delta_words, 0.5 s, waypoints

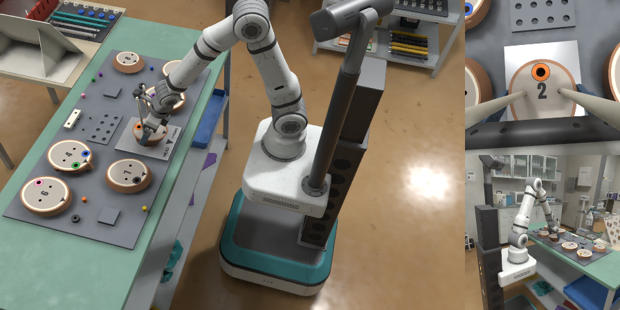R -263 1219 1044, -38 92 10, 25 0 97, 110. Base. Camera 1293, 2 79 61, 100 -3 0

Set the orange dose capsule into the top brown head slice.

R right 26 up 37 near 9 tipleft 1 B500500500
